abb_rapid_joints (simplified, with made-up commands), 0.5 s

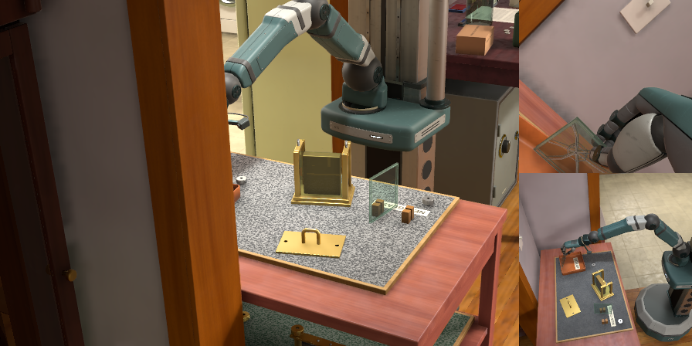R joints 1 39 74 2 -5, 841 0 112, 47 -6 -88, 88 6 47, 0, tips 15 39 123, 21 53 125, 5 53 126. Torso joints 479. Base. Camera 2008 1218 897, -69 -58 -43, -62 78 -5
MoveAbsJ [0.9,39.5,74.0,1.7,-5.0], v10, fine, tool0;
g_MoveTo 0.0;
Set_thumb [15.4,38.9,123.4];
Set_index [20.9,53.0,125.3];
Set_middle [4.7,53.1,125.6];
Set_torso [479.0];
Set_base [0.0,0.0,0.0];

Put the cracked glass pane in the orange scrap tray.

MoveAbsJ [1.1,37.4,82.8,-5.0,-5.2], v80, fine, tool0;
g_MoveTo 36.5;
Set_thumb [15.9,16.7,123.8];
Set_index [20.9,72.4,124.9];
Set_middle [4.6,74.5,124.6];
